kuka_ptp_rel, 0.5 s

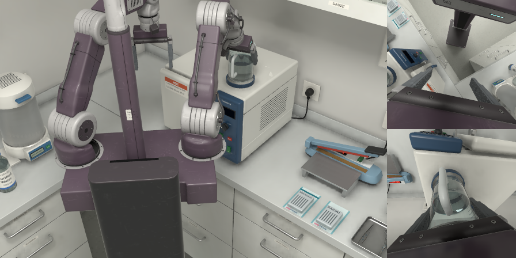R joints 19 25 98 -13 25 19, 549 -377 427, 48 -26 -84, 47 88 0, 101. L joints -34 27 68 0 85 34, 406 -43 501, 0 0 -100, 0 100 0, 110. Torso joints 924. Camera -985 -134 1283, 79 -2 -61, -5 -100 -3

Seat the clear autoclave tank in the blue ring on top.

R: PTP_REL {A1 0.05, A2 0.96, A3 1.34, A4 -1.12, A5 -2.25, A6 1.19}
R: GRIP(90.2)
